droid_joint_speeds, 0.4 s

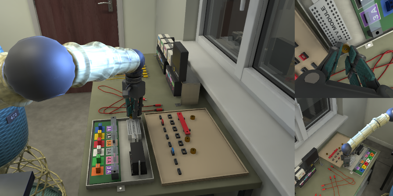R joints 115 7 69 103 -67 -69 -156, 603 199 55, -1 0 -100, -89 45 1, 19. Torso joints 488. Base. Camera 804 -604 620, -15 84 -51, 98 18 0

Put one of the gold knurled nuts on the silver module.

[0.01, 0.00, 0.00, 0.00, 0.01, -0.01, 0.00, 0.70, -0.001, 0.000, 0.000, 0.000]
